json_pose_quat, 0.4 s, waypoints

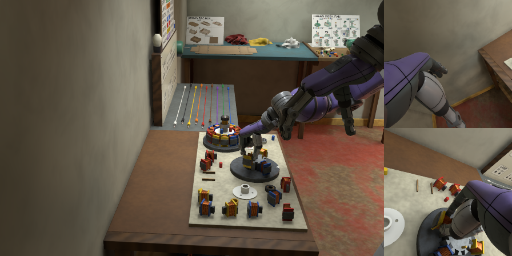R 449 -278 92, -1 1 -100, 82 -58 -1, 7, tips 15 31 124, 16 60 126, 7 45 62, -10 43 56. L 420 242 415, 0 0 -100, -100 0 0, 96, tips 15 12 123, 21 -106 124, 4 -106 125, -13 -107 122. Base. Camera 645 870 684, 0 -92 -39, -100 0 1
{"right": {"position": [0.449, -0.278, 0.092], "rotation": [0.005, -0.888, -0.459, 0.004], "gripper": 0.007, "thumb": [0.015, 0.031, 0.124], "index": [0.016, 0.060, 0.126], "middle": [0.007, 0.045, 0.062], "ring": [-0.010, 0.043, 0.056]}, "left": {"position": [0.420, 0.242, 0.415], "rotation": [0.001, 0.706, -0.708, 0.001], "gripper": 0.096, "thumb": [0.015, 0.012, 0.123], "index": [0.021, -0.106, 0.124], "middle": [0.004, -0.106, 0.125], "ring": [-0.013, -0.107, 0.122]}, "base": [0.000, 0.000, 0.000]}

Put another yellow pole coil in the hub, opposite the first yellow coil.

{"right": {"position": [0.449, -0.277, 0.088], "rotation": [-0.005, -0.892, -0.452, -0.003], "gripper": 0.000, "thumb": [0.016, 0.046, 0.120], "index": [0.018, 0.045, 0.121], "ring": [-0.010, 0.042, 0.056]}}
